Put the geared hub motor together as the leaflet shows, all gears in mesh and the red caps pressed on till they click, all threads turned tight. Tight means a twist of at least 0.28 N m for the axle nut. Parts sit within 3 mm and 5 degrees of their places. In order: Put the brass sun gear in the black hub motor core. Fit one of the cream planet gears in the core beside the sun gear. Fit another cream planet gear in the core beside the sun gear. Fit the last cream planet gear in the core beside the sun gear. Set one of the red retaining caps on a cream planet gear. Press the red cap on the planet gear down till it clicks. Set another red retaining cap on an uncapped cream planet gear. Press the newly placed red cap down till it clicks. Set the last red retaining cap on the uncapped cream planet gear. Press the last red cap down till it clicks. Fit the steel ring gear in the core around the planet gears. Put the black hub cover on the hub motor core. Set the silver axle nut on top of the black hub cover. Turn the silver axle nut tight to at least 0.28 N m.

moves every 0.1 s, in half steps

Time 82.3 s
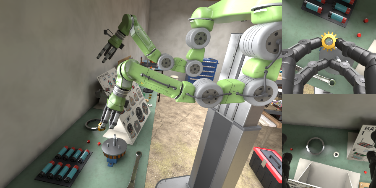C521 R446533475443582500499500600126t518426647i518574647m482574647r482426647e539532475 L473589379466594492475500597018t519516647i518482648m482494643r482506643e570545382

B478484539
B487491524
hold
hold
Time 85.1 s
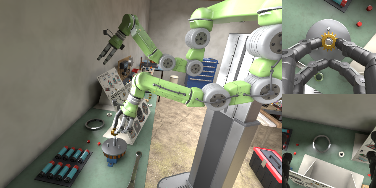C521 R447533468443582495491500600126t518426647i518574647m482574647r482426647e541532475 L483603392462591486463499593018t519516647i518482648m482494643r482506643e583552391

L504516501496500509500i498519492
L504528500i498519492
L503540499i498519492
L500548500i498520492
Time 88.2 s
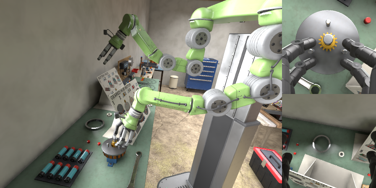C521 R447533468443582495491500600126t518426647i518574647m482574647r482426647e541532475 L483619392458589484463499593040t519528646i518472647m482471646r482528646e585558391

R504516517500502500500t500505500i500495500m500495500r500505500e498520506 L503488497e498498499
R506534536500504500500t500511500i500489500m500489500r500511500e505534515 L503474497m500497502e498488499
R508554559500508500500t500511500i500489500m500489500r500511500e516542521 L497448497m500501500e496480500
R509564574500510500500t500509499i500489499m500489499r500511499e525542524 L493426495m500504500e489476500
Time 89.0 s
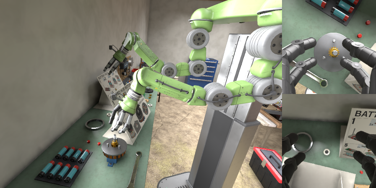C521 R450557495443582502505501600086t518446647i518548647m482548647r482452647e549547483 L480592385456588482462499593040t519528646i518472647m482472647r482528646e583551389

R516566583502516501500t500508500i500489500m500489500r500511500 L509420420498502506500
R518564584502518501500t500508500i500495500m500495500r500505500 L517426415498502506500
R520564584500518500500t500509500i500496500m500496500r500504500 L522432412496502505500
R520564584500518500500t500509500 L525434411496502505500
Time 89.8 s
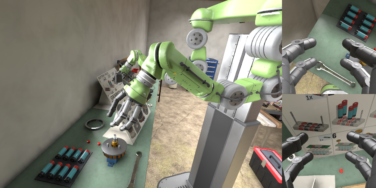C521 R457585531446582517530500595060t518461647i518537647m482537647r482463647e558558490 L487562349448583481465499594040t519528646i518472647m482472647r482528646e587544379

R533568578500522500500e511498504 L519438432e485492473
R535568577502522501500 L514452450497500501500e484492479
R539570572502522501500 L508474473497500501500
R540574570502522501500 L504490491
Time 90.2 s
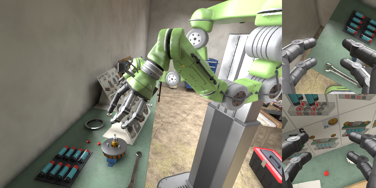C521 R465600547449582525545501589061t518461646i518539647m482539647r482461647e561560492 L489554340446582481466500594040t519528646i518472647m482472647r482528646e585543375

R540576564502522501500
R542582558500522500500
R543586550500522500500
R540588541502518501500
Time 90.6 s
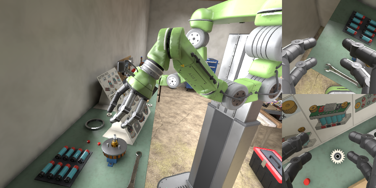C521 R473618560454583532558501581061t518461646i518539647m482539647r482461647e564564493 L489554340446582481466500594040t519528646i518472647m482472647r482528646e585542375

R528578523503512499500
R515560510
R506534500500502500500
hold
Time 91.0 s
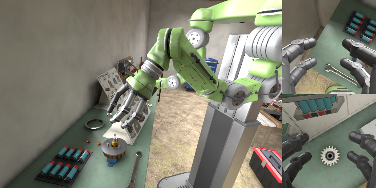C521 R476629562455583534561500579061t518461646i518539647m482539647r482461647e564567493 L489554340446582481466500594040t519528646i518472647m482472647r482528646e585542375

hold
hold
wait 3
R503496499
hold
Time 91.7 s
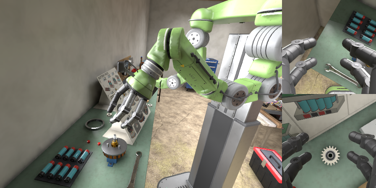C521 R476629562455583534561500579061t518461646i518539647m482539647r482461647e564567493 L489554340446582481466500594040t519528646i518472647m482472647r482528646e585542375

hold
hold
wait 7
R502516501502498501500t500503500i500497500m500497500r500503500
R504532501502494501500t500508500i500492500m500492500r500508500
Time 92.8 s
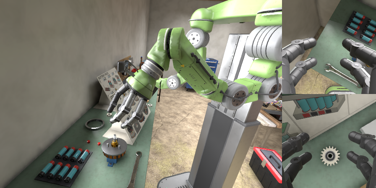C521 R476631562455582534560500580058t518463647i518537647m482537647r482463647e564567493 L489554340446582481466500594040t519528646i518472647m482472647r482528646e585542375

R504534501500492500500t500512500i500488500m500488500r500512500
R504522501500494500500t500512500i500488500m500488500r500512500
Rt500502499i500496499m500496499r500504499
R503502499t500507498i500489497m500489497r500511497
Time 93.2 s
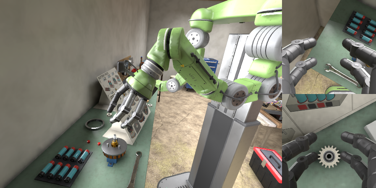C521 R476635562454582533558500582036t518474646i518526646m482526646r482473646e564573493 L489554340446582481466500594040t519528646i518472647m482472647r482528646e585542375

Rt500512497i500483495m500483495r500518495
Rt500515496i500480494m500479494r500521494
Rt500509497i500487496
Rt500492503i500511504m500498501r500502501
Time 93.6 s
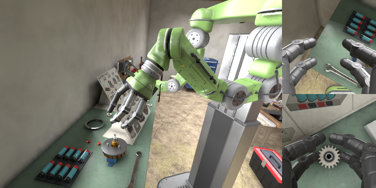C521 R476635562454582533558500582003t518488642i518507641m482524646r482475646e564573493 L489554340446582481466500594040t519528646i518472647m482472647r482528646e585542375

Rr500503501
hold
Rm500496500r500505500
hold
R502494501m500494499
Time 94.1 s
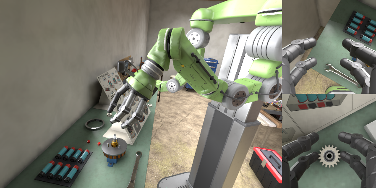C521 R476635562454582533558500582029t518477646i518522646m482526648r482475647e564573493 L489554340446582481466500594040t519528646i518472647m482472647r482528646e585542375

R502482501r500506499
R500452500m500493498
R500422496501498503500r500507498
R499400487m500492498
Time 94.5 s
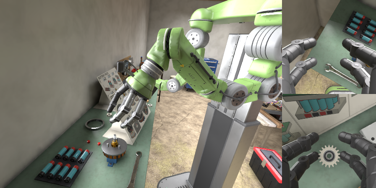C521 R476626562453582533557500582029t518477646i518522646m482525647r482475648e565572493 L489554340446582481466500594040t519528646i518472647m482472647r482528646e585542375

R498390478500496500500r500508498
R495388468500492500500m500492498
R492394459500490500500m500491497r500509497
R491402445498488499500
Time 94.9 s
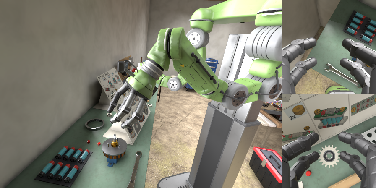C521 R475604556451582531553500585029t518477646i518523646m482525647r482475647e566570491 L489554340446582481466500594040t519528646i518472647m482472647r482528646e585542375

R490406436498486499500m500490497r500510497
R489414426500484500500
R492420420501482498500r500511497
R492426412501480498500m500489497
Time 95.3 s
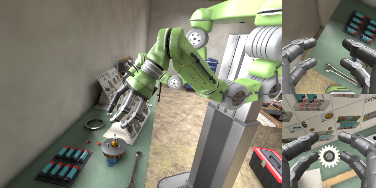C521 R472586541449582526544499590029t518477646i518523646m482525647r482475647e565566489 L489554340446582481466500594040t519528646i518472647m482472647r482528646e585542375

R492434407498478499500
R494442402498478499500m500488497r500512497
R495448400498478499500
R498454397500476500500
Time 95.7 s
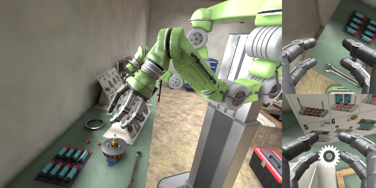C521 R471574521446582518530499595029t518477646i518523646m482525647r482475647e565563486 L489554340446582481466500594040t519528646i518472647m482472647r482528646e585542375

R499458395500476500500m500487497r500513496
R499460393498476499500
R500464391498476499500r500514496
R500470391498476499500m500486496r500514496
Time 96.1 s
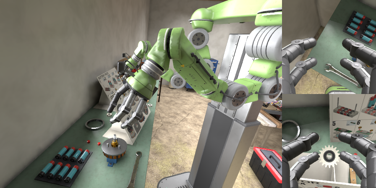C521 R470566498444582508513499599029t518477646i518523646m482525647r482475647e566561482 L489554340446582481466500594040t519528646i518472647m482472647r482528646e585542375

R502474392498476499500
R503476390500476500500m500485496r500515496
R503480390500476500500
R503484388497478501500m500484495
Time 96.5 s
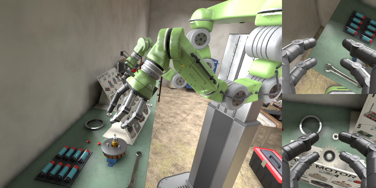C521 R470561475443582499497499600029t518477646i518523646m482525647r482476647e565559478 L489554340446582481466500594040t519528646i518472647m482472647r482528646e585542375

R503488388497478501500r500516495
R503492390498478499500
R503496390498478499500m500483495
R505502391498480499500r500517495
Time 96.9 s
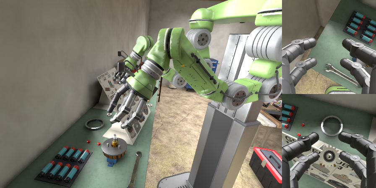C521 R470559451444583490481499598029t518477646i518523646m482525647r482476647e562557473 L489554340446582481466500594040t519528646i518472647m482472647r482528646e585542375

R505506391499482502500
R503510390499482502500m500482494
R503516390498482499500r500518494
R502524392498484499500
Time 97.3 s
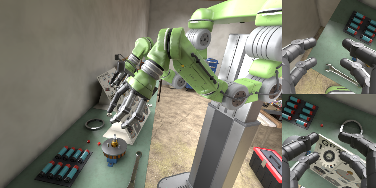C521 R470562428446583484469499595029t518477646i518523646m482524647r482476647e559557466 L489554340446582481466500594040t519528646i518472647m482472647r482528646e585542375

R501532396497484501500
R497542399499486502500m500481494r500519494
R498552403500488500500
R498562409498490499500
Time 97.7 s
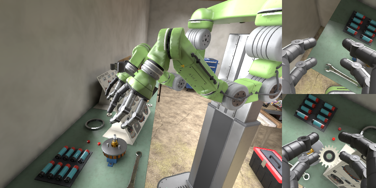C521 R470570406448583479460498592029t518477646i518523646m482524647r482476647e556558459 L489554340446582481466500594040t519528646i518472647m482472647r482528646e585542375

R497572418497492501500r500520494
R494584430497494501500m500480493
R496592443497494501500
R496598458
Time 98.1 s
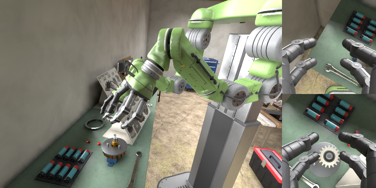C521 R469587390449583476456499590029t518477646i518523646m482524647r482476647e555561454 L489554340446582481466500594040t519528646i518472647m482472647r482528646e585542375

R496598471m500479493r500521493
R497588484
R500574494
R500556500r500522493
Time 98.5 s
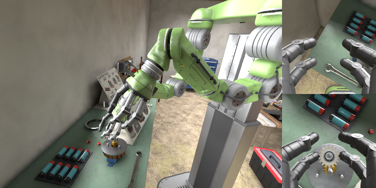C521 R468606385449583475455499589029t518477646i518523646m482524647r482476647e556565453 L489554340446582481466500594040t519528646i518472647m482472647r482528646e585542375

R501540503m500478492
R500522504
Rr500522492
Rr500523492
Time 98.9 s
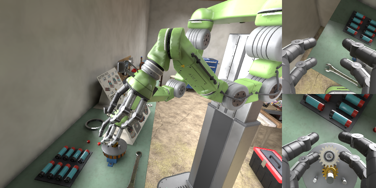C521 R468611385449582475455500589029t518477646i518523646m482524647r482476647e556566454 L489554340446582481466500594040t519528646i518472647m482472647r482528646e585542375

Rm500477492
hold
Rr500524492
R501498503r500524491
R500498504
Rm500476491
Rr500524491
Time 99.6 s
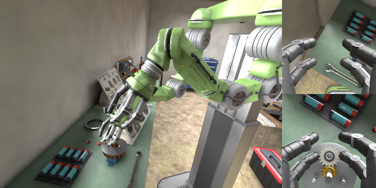C521 R468611385449582475455500589029t518477646i518523646m482524647r482476647e556566454 L489554340446582481466500594040t519528646i518472647m482472647r482528646e585542375

Rr500525491
Rm500475491
R502500501
R499506502500498500500r500525490
R499508502
R499510504500498500500r500526490
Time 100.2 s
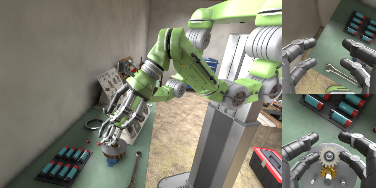C521 R468613385449582474454500589029t518477646i518523646m482524647r482476647e556566454 L489554340446582481466500594040t519528646i518472647m482472647r482528646e585542375

R501510503m500474490
R502510501
R504510501r500526490
R501512503m500473490
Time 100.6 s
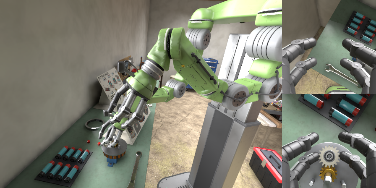C521 R468615385450582474454500589029t518477646i518523646m482524647r482476647e556567454 L489554340446582481466500594040t519528646i518472647m482472647r482528646e585542375

R501510503
R501510503r500527489
R501510503
R500510500
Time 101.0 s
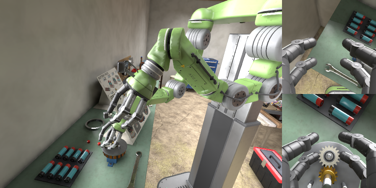C521 R468618385450582474454500589029t518477646i518523646m482524647r482476647e556567454 L489554340446582481466500594040t519528646i518472647m482472647r482528646e585542375

R502506501m500472489
R501502503r500528489
hold
hold
Rt500497500i500504500m500475490r500524490
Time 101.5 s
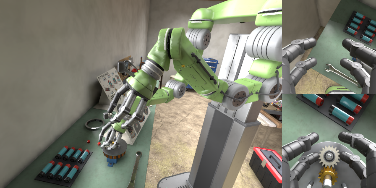C521 R468618385450582474454500589029t518477646i518523646m482524647r482476647e556567454 L489554340446582481466500594040t519528646i518472647m482472647r482528646e585542375

Rt500491500i500509500m500481492r500518492
Rt500489500i500511500m500485493r500514493
Rm500487493r500513493
R502500501t500497500m500489495r500512495
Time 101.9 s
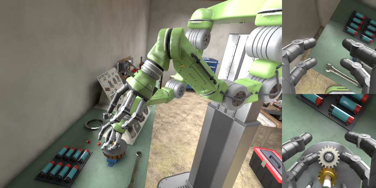C521 R468619385450582474454500589051t518466646i518533646m482524645r482475644e556567454 L489554340446582481466500594040t519528646i518472647m482472647r482528646e585542375

Rm500491496r500510496
Rm500492497r500509497
Rm500494498r500507498
Rm500495499r500505499
Rm500497499r500503499
Rm500498500r500502500
Rm500500501r500500501
Rm500501501r500499501
Rm500503501r500498501
Rm500504501r500496501
Rm500505501r500495501
Rm500505501r500494501
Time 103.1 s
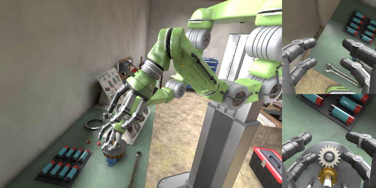C521 R468619385450582474454500589052t518466646i518534646m482529646r482471646e556567454 L489554340446582481466500594040t519528646i518472647m482472647r482528646e585542375

Rm500505500r500494501
Rm500505500r500494501
Rm500505500
Rm500502500r500495501
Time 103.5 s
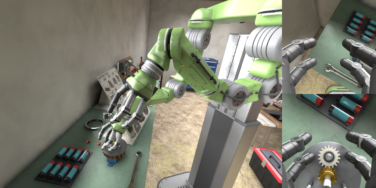C521 R468619385450582474454500589052t518466646i518534646m482535646r482468646e556567454 L489554340446582481466500594040t519528646i518472647m482472647r482528646e585542375

Rr500495501
Rm500499500r500495501
Rr500495501
Rr500495501
hold
B496501500
Rr500496501 B493503500
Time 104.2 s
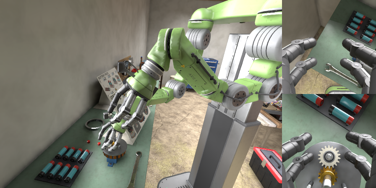C521 R468618385450582474454500589052t518466646i518534646m482534646r482466647e556567454 L489555340447582481466500594040t519528646i518472647m482472647r482528646e585542375

B493503500
hold
hold
hold
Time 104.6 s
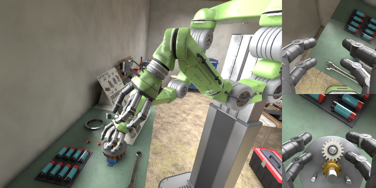C521 R471618385449582474454500589052t518466646i518534646m482534646r482463647e558567454 L492554339446582481466500594040t519528646i518472647m482472647r482528646e587542375

Rr500499500
Rr500501500
hold
Rr500503500
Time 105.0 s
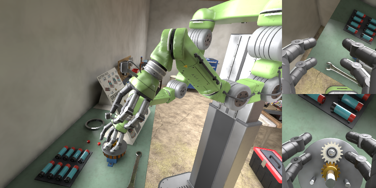C521 R470618385450582474454500589052t518466646i518534646m482534646r482462647e558567454 L491554340446582481466500594040t519528646i518472647m482472647r482528646e587542375

Rr500504500
Rr500504500
hold
R501496503500500500500t500496500i500504500m500504500r500500499
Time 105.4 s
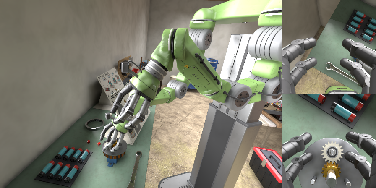C521 R470618385450582474454500589052t518466646i518534646m482534646r482464647e558567454 L491554340446582481466500594040t519528646i518472647m482472647r482528646e587542375

R501484503t500495500i500505500m500505500r500498499
R494466504500502500500
R479438511502506494500r500497500
R459420523506512489500
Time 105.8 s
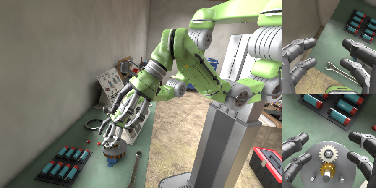C521 R467610387451584476457500590061t518461646i518539646m482539646r482461646e557566453 L491554340446582481466500594040t519528646i518472647m482472647r482528646e587542375

R437420538508514484500
R425434553509512482500
R420448566508510479500
R421458575508510479500
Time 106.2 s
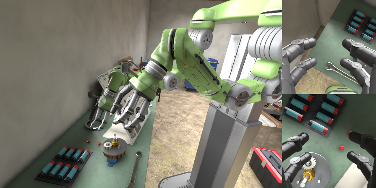C521 R452598398462591485464501593061t518461646i518539646m482539646r482461646e542555450 L491554339446582481466500594040t519528646i518472647m482472647r482528646e587542375

R428470584508508479500
R435480593508504479500
R448494600508502479500
R454502605507500481500
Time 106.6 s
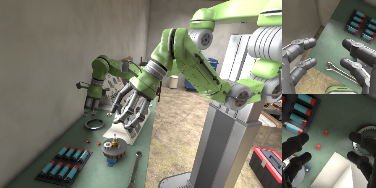C521 R439595418475597491467501594061t518461646i518539646m482539646r482461646e527543453 L491554340446582481466500594040t519528646i518472647m482472647r482528646e588542375

R466516607506500483500
R475522608507498486500
R487530608507498488500
R495534609504498489500
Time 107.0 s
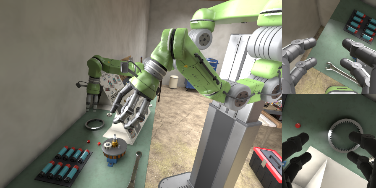C521 R434600441486599495466500594061t518461646i518539646m482539646r482461646e518538461 L491554340446582481466500594040t519528646i518472647m482472647r482528646e588542375

R505540607504498489500
R510544604506498489500
R516548600505498491500
R521552598504498491500
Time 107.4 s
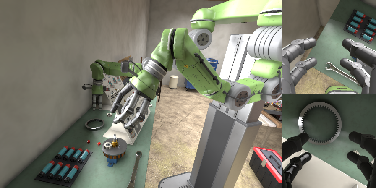C521 R436610462494600497464500593061t518461646i518539646m482539646r482461646e517539471 L491554340446582481466500594040t519528646i518472647m482472647r482528646e588542375

R526556595503496493500
R531558593505496493500
R537562589505498493500
R533562577
